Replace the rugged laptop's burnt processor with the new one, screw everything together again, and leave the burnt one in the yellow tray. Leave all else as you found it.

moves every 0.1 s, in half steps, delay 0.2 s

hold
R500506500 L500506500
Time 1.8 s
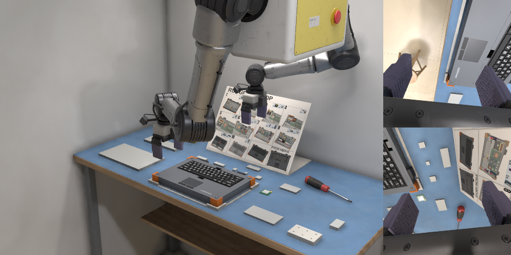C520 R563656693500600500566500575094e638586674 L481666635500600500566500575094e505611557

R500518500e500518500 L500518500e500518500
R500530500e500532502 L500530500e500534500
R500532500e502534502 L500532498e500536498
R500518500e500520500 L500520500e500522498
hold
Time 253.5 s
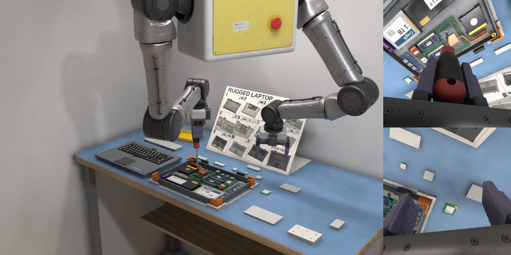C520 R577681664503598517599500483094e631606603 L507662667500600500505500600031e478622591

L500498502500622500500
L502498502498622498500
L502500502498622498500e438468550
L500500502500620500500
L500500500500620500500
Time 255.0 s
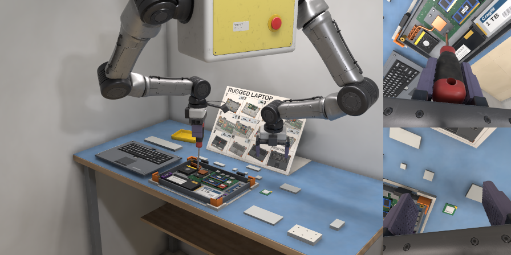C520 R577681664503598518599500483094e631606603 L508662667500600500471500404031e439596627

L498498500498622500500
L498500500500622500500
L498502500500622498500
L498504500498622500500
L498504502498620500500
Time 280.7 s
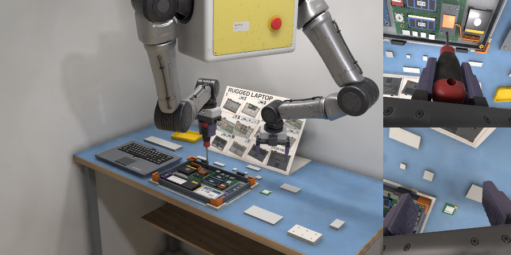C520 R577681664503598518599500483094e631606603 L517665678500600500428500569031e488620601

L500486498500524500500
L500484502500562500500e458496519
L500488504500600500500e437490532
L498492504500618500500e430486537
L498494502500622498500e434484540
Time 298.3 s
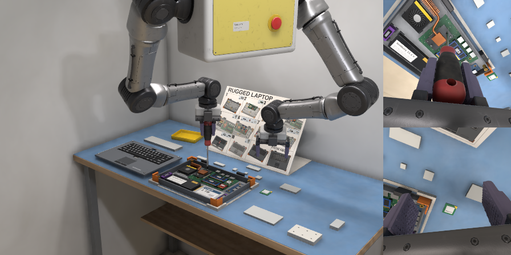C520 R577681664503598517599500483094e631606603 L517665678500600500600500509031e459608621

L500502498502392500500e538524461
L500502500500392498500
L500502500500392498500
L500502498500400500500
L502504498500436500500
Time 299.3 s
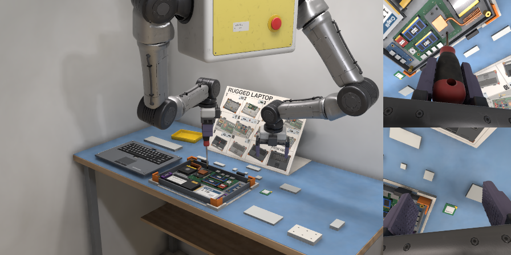C520 R577681664503598518599500483094e631606603 L517665678500600500500500600031e475618608

L500446500500512500500
R496500500 L494430499500508500500
R481500496498492500500 L469438480
R459500491498484498500 L439460459e445506464
R424500487496472498500 L410482440e422508441
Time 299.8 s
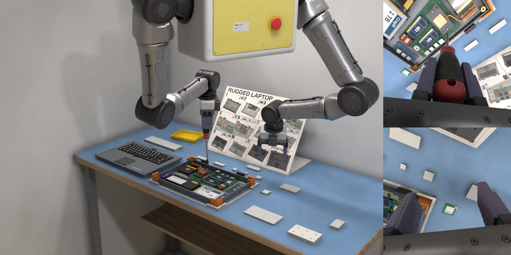C520 R577681665503598518599500483081e631606603 L516655677500600501507499600031e473617608

R395500484494460497500 L393494430e412504424
R381500482492454497500 L386500425e411500412
R375502481492452497500 L386502425e413492410
R376506489492450497500 L388502425e415482410
R381514500492450497500 L386502425e416472407
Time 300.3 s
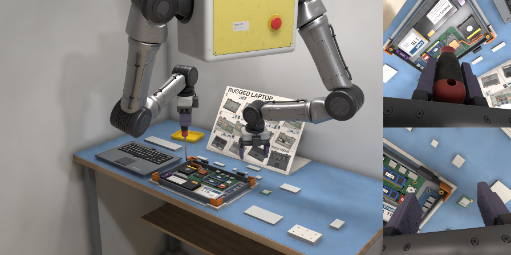C520 R556681661500599513599498512081e621613611 L493649662500600501507499600031e454618592

R392530521490452497500 L386502427e418464407
R400544538490452497500 L388500425e420456407
R408548553492452499500 L388500427e424446406
R418548554492456499500 L393500428e431438412
R439538542494468499500 L410500440
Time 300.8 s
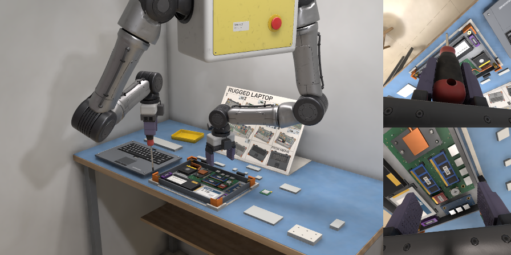C520 R525688663499600505584498555081e598623629 L463650642500600500507500600031e431611567

R461526529496478498500 L434500458
R484512514 L467500478
R495502505500496500500
R500500500
hold
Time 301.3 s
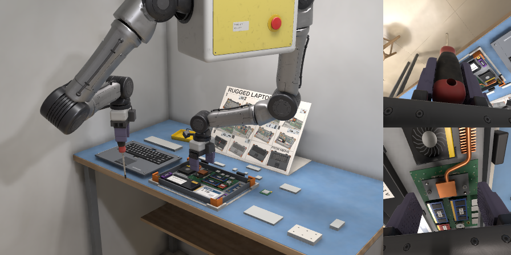C520 R511696673500600500566500575081e582623643 L443650628500600500507500600031e419598550

R502502500 L500500500
R500514500
R500528498500502500500
R500536498
R500536500
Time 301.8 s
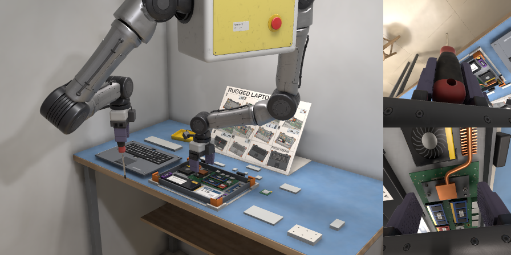C520 R511698673500600500566500575081e582623643 L443650628500600500507500600031e419598550

R500526502500500502500
R498514500
hold
hold
hold
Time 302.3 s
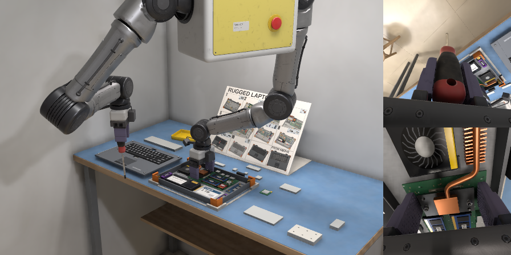C520 R511705673499600500566500575081e578623643 L443650628500600500507500600031e419598550

hold
R500500500500500500460
R500500500500500500460
R500500500500500500460
hold
R500500500500500500460
R500500500500500500490
R500498500500500500490
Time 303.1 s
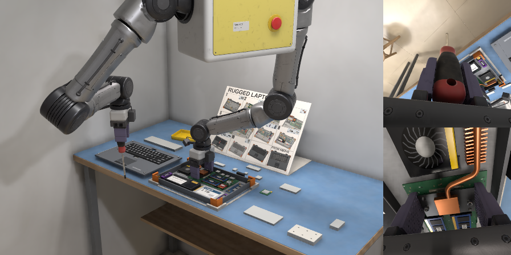C520 R511705673499600500566500575072e578623643 L443650628500600500507500600031e419598550

R500494500500500500490
R500490500
R500490500
R500492500
hold
hold
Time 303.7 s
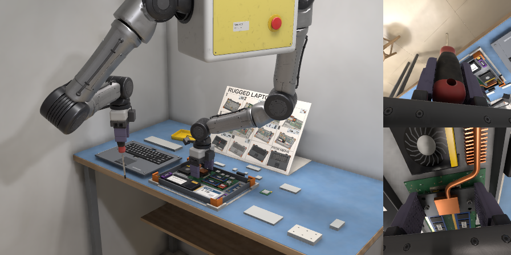C520 R511704673499600500566500575072e579623643 L443650628500600500507500600031e419598550

hold
hold
hold
R498498502
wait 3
R500478500
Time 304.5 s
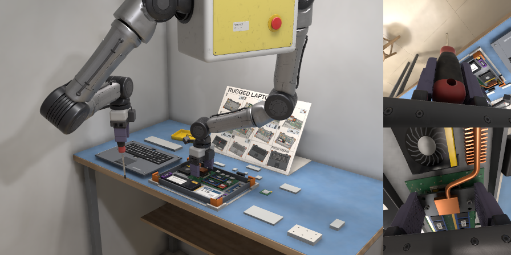C520 R511703673499600500566500575072e579623643 L443650628500600500507500600031e419598550

R500458500
R502458504
R507470509
R517470526
R530466545502500502500
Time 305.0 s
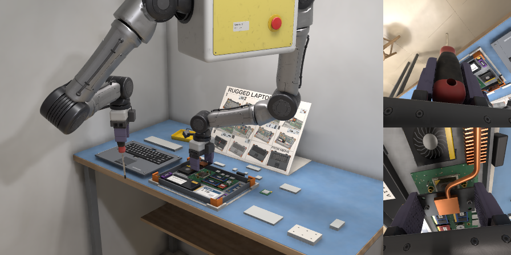C520 R511696674499600500566500575072e582623643 L443650628500600500507500600031e419598550

R544474567
R554488580502500502500
R557498586502500504500
R556508584502500504500
R549524571504500503500
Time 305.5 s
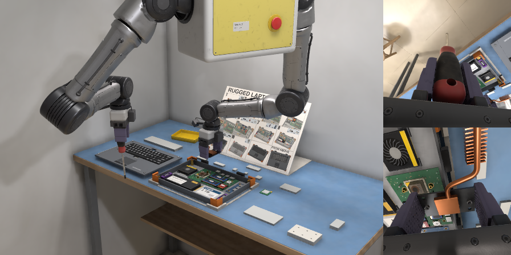C520 R521690689498600502566500575072e590621649 L443650628500600500507500600031e419598550

R535538552
R519546528
R508546513
R502538504
R500524500
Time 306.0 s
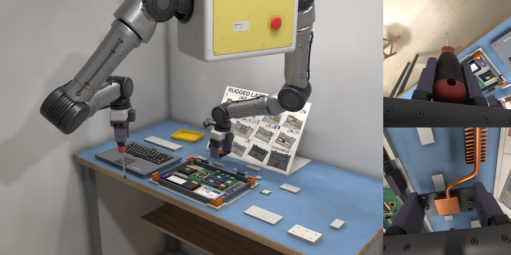C520 R531699703496600504566500575072e593619657 L443650628500600500507500600031e419598550

R500512500
hold
hold
hold
R500508500
R500516500500500502500
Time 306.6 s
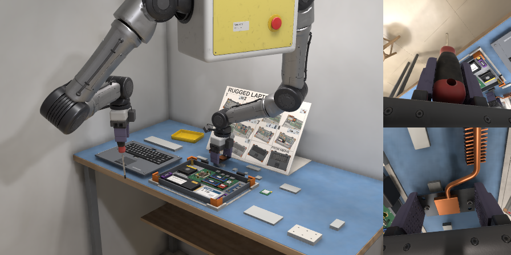C520 R531703704496600504566500575072e590619657 L443650628500600500507500600031e419598550

R500518498
R500514498
hold
hold
hold
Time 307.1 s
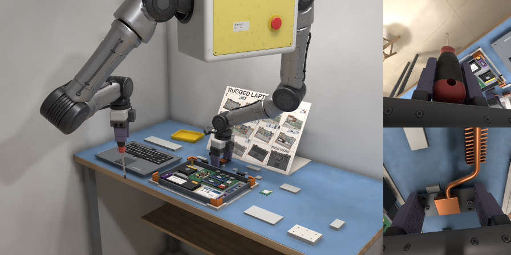C520 R531707703495600504566500575072e589619657 L443650628500600500507500600031e419598550

R500500502500500500510
hold
hold
hold
hold
hold
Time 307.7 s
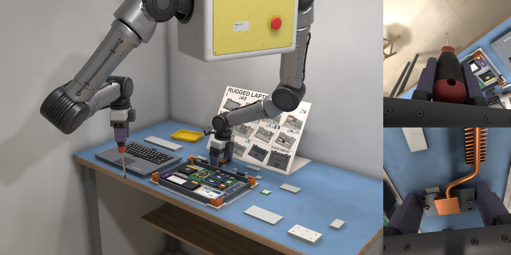C520 R531707704495600504566500575082e588619657 L443650628500600500507500600031e419598550

R500498500
R500486500
R500472500
R500466500
R502470500
R500482500
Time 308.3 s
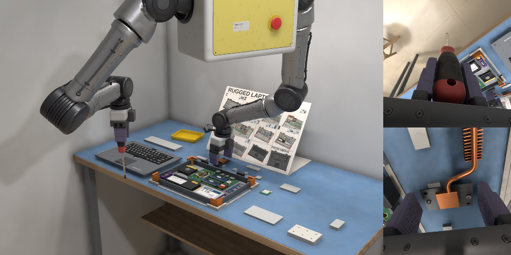C520 R531703704495600504566500575082e590619657 L443650628500600500507500600031e419598550

R500492500
hold
hold
R498484496498512500460
R493464491496526500460
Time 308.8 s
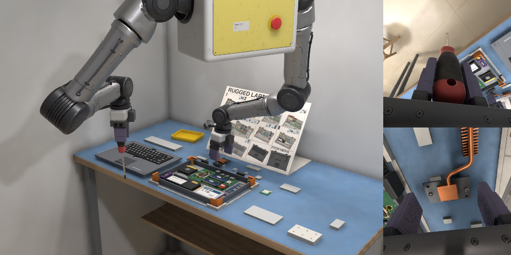C520 R531699703495600504566500575082e593619657 L443650628500600500507500600031e419598550

R488436481494544499460
R484418472490560499460
R473422457488570499500
R463440440488576499500
R448468420488576497500
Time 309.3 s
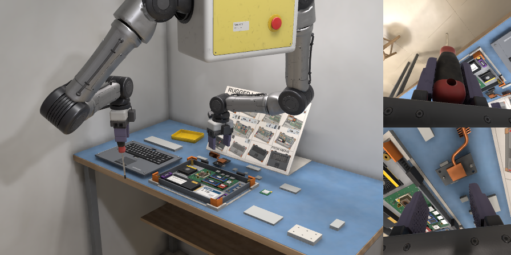C520 R528685699496600500589504546056e594621651 L443650628500600500507500600031e419598550

R441492408488576497500
R443520412488578499500
R451542425488578499500e439498425
R465568446488574499500
R476582465490566499500
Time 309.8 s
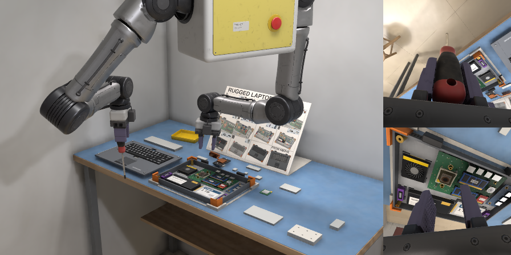C520 R515682678493599492597505477038e580624630 L443650628500600500507500600031e419598550

R485572476492550499500
R490546485496534500500
R498522496498518500500
R500508498
hold
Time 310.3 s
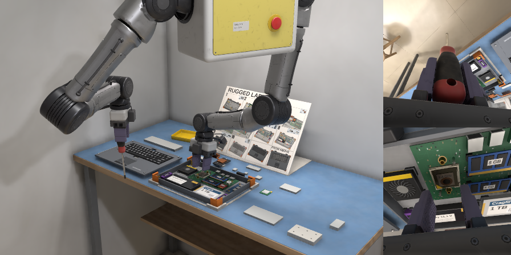C520 R510698670489599489575500434038e568622621 L443650628500600500507500600031e419598550

hold
R500508500
R500518502
R500524502502498500500
R500522502
R500518500
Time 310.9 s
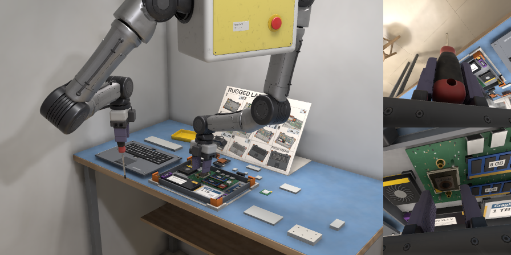C520 R510700670489599488575500434038e567622622 L443650628500600500507500600031e419598550

R500512500
hold
hold
R500500500500500500497
hold
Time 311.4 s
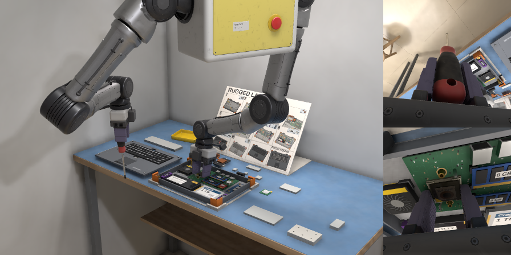C520 R510704670490599489576501434038e566622624 L443650628500600500507500600031e419598550

hold
hold
R500500500500500500497
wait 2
R500490500
R500476500
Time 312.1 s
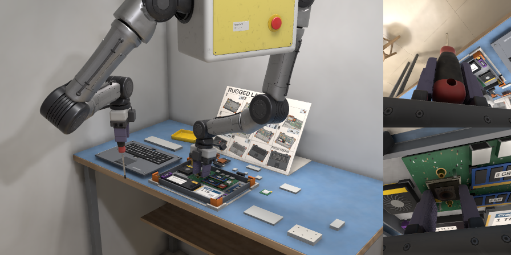C520 R510704670490599489576501434034e566622624 L443650628500600500507500600031e419598550

R500466498
R500464498
R498476500
hold
hold
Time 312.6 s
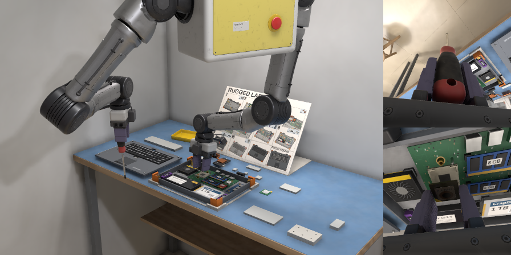C520 R510697670489599489576501434034e567622620 L443650628500600500507500600031e419598550

R515492504
R533480510
R558466517
R575456523e559506491
R590448525
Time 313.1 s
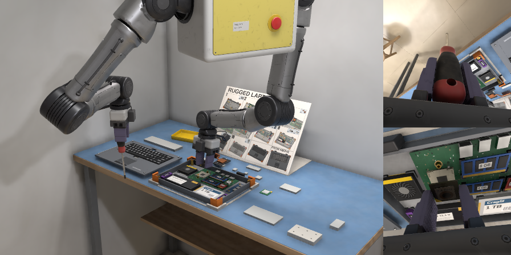C520 R514694672490599489576501434034e570622619 L443650628500600500507500600031e419598550

R596446529
R598446528
R598450528
R602462530
R605476532
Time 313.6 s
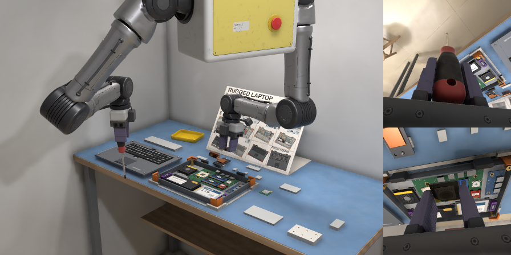C520 R538680679489599489576501434034e587623617 L443650628500600500507500600031e419598550

R609490531e572488509
R611496531e572486511
R609500531502502498500e566486510
R596500529
R573500521
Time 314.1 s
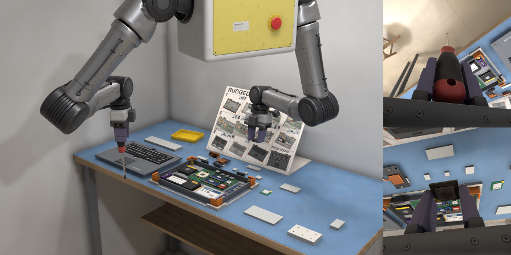C520 R567675687490599489575501434034e605620618 L443650628500600500507500600031e419598550

R548500514500500500500
R523502507
hold
R500500500
hold
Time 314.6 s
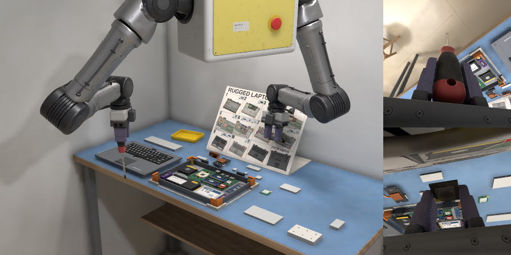C520 R581676691490599490575501434034e614618620 L443650628500600500507500600031e419598550

B501500501
B506502508
B514506520
B525509535
B536512548
B544514559
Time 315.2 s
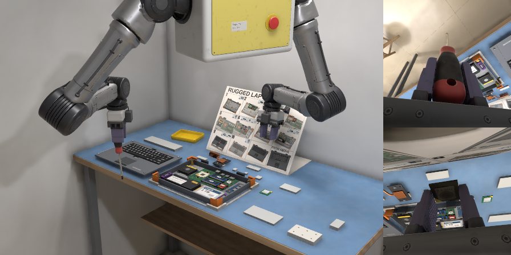C520 R575676695491599489578501437034e612618624 L439650627500600500503500600031e418598549

B551514567
B556512573
B558510575
B557507573
B553503569
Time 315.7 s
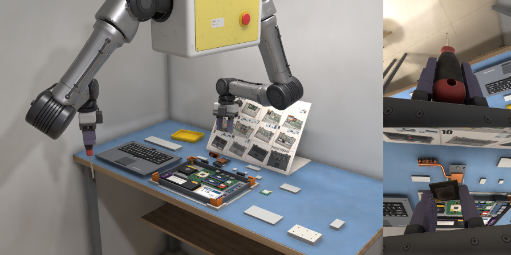C520 R529676720493599488590501457034e584618657 L413650622500600500480500598031e412598541

B547500562
B540498552
B531497540
B519497526
B508499512
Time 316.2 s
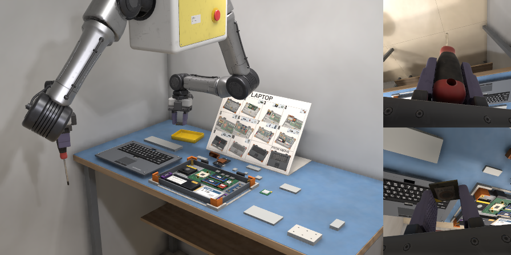C520 R485676738496599486598501479034e551618690 L394650616500600500458500591031e411598536

hold
hold
hold
hold
hold
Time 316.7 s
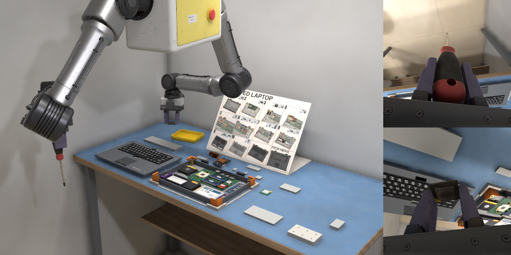C520 R479676740497599486598501482034e544618696 L393650615500600500455500589031e412598536

hold
hold
R506508513 L500500500
R514520531
R527534555
R535546574
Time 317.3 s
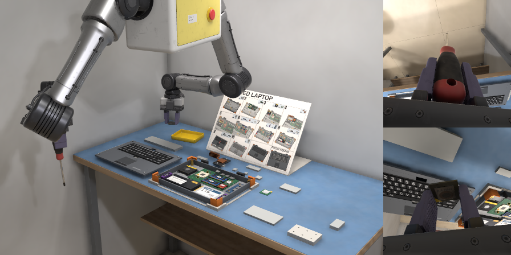C520 R479676741497599486598501482034e544618697 L392650615500600500455500589031e412598536

R541552590
R542556594
R541554592500502500500
R538550582
R530538563
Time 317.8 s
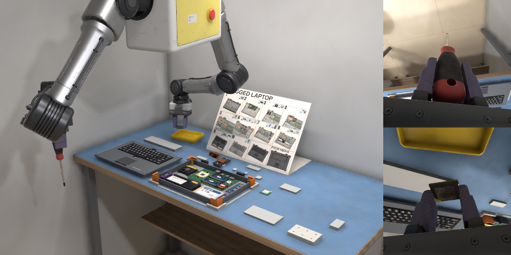C520 R488689761497599486598501482034e541617709 L392650615500600500455500589031e412598536

R519524540
R508510519
R503504506
hold
hold
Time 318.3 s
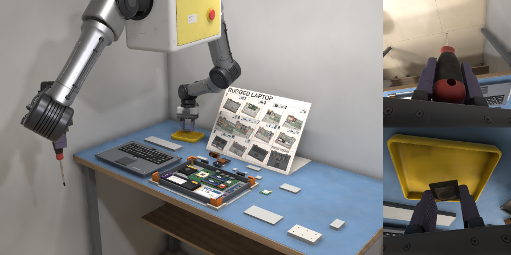C520 R495698775497599485598501481034e535615720 L392650615500600500455500589031e412598536

hold
hold
R502500498
hold
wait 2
R500514500
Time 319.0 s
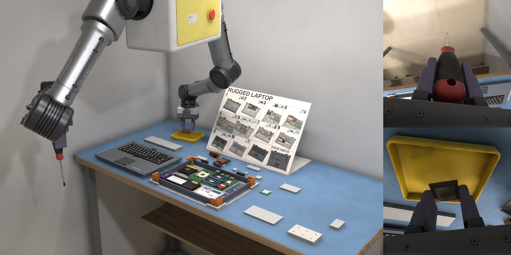C520 R495698775497599486598501481034e536615720 L392650615500600500455500589031e412598536

R500528500
R500536500502500500500
R500536500
R500528500
R500516500
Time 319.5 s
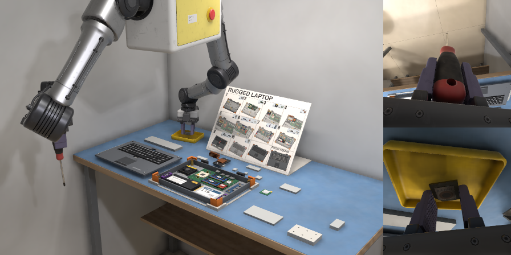C520 R495703775497599486598501481034e533615721 L392650615500600500455500589031e412598536

R500506500
hold
hold
R500502500500500500508
hold
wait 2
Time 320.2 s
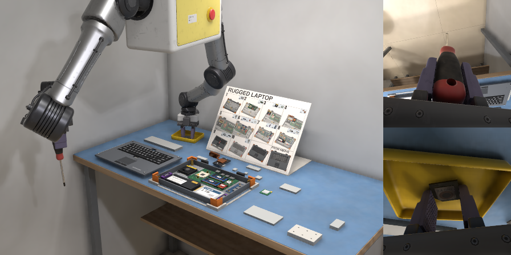C520 R495706775497599487598501481034e530616722 L392650615500600500455500589031e412598536

hold
hold
R502494498
R502480498
R500468500
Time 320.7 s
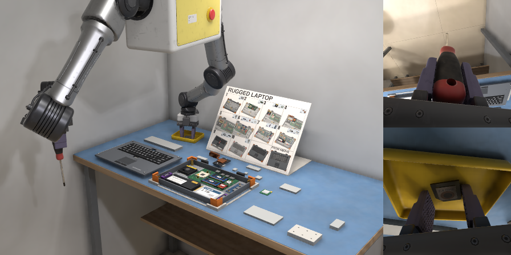C520 R495706775497599487598501481042e530616722 L392650615500600500455500589031e412598536

R500464500
R500472500
hold
hold
hold
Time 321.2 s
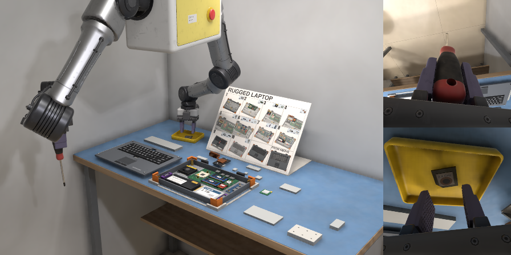C520 R495699775497599487598501481042e535615720 L392650615500600500455500589031e412598536

R500500500
R502498498500498500500
R507488487500492500500
R515474474500482500500
R528454452500468500500
R540436433500456500500
